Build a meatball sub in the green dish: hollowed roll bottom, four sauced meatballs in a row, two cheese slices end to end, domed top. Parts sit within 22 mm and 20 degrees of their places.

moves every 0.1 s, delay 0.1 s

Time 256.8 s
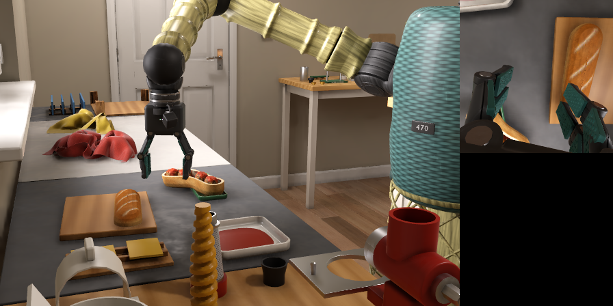C515 R467585531500600500400500497076e488489645

R503499527500482500500
R503500526500482500500
R502500526501482500500e503510528
R502500526501482499500
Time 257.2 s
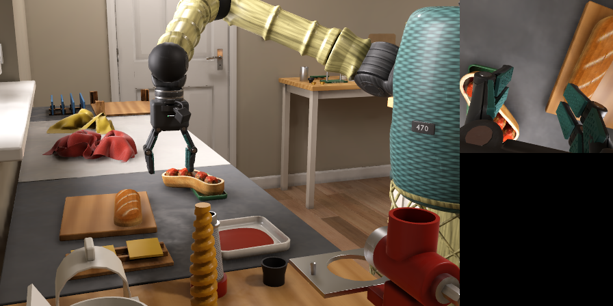C515 R468585543499600500405499469076e490492657

R502500526501482499500
R503500526500482500500
R503499526500482500500
R503500527501482500500
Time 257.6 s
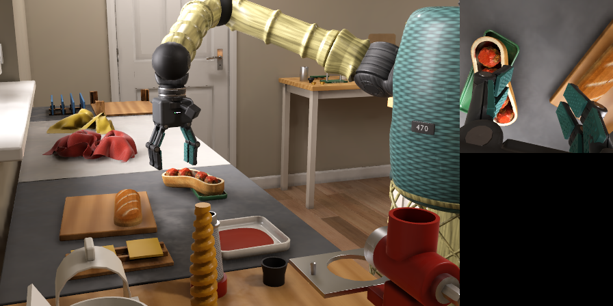C515 R469585554500600499417500444076e492496670

R502501527501482500500e507514528
R502503528501483500500e508516530
R502506534500485500500e511518534
R504510535500488500500e512522535
